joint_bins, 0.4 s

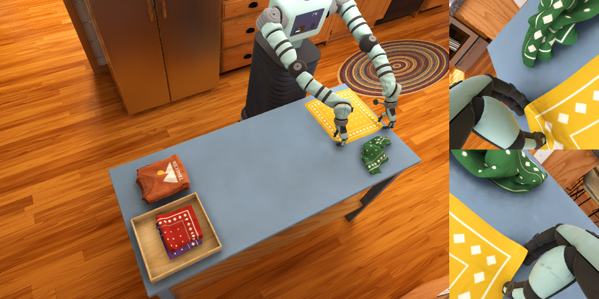R joints 74 14 -48 29 64 -73 57, 671 -123 861, -21 3 -98, 97 -14 -21, 34, tips 12 16 104, 18 62 105, 4 63 105. L joints 80 17 -79 18 94 -58 43, 690 174 859, -18 -1 -98, -98 -10 18, 34, tips 13 -16 104, 18 -63 105, 3 -63 105. Torso joints 281. Base. Camera 1220 -1092 2098, -50 27 -82, 45 89 3

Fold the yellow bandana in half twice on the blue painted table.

129 128 129 125 128 129 125 108 128 128 128 128 128 128 128 128 128 128 127 129 124 129 129 124 109 128 128 128 128 128 128 128 128 128 128 128 128 128
